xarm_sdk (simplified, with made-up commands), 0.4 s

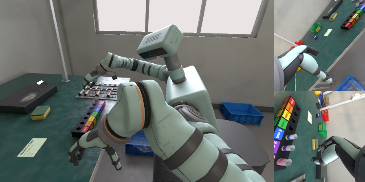R 638 -44 143, 48 -19 -86, 54 83 12, 14, tips 13 21 104, 13 58 106, 5 36 62. L 355 434 194, 0 0 -100, -100 0 0, 81, tips 13 10 103, 18 -89 104, 3 -90 105. Base. Camera 224 648 494, 17 -88 -44, -98 -19 1
right.set_servo_cartesian([638.4, -44.3, 143.1, 172.0, 30.1, 142.8])
right.set_gripper_position(147)
right.move_thumb(13.2, 20.5, 104.3)
right.move_index(12.9, 57.9, 105.5)
right.move_middle(5.5, 36.1, 61.7)
left.set_servo_cartesian([355.2, 433.8, 193.6, 179.9, -0.1, -90.1])
left.set_gripper_position(850)
left.move_thumb(12.7, 10.3, 103.3)
left.move_index(17.8, -89.0, 104.3)
left.move_middle(3.4, -89.5, 105.2)
base.move(0.0, 0.0, 0.0)

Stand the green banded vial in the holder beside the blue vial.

right.set_servo_cartesian([687.3, -104.9, 135.8, 168.0, 6.0, 127.6])
right.set_gripper_position(146)
right.move_thumb(13.5, 21.0, 104.3)
right.move_index(12.9, 57.8, 105.5)
right.move_middle(5.4, 36.2, 61.9)
left.set_servo_cartesian([355.2, 433.9, 193.7, 179.9, -0.1, -90.0])
